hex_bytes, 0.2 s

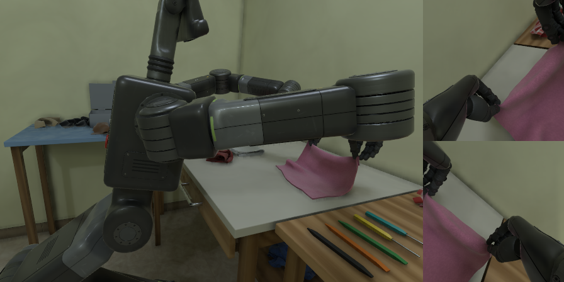R 456 217 700, 6 100 3, 90 -7 43, 0, tips 15 40 124, 23 52 126, 2 49 126, -12 47 121, -28 49 110. L 407 237 897, 6 100 0, -100 6 -7, 0, tips 14 -38 124, 22 -49 125, 4 -51 125, -12 -47 121, -28 -49 109. Base. Camera 1139, 1 26 96, 100 -4 0

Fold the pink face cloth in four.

8097EE7947F27FE80DFFF8008008008008008008008008008008008008008008007EA84F6DB8167F97B2FFF800800800800800800800800800800800800800800800800800800
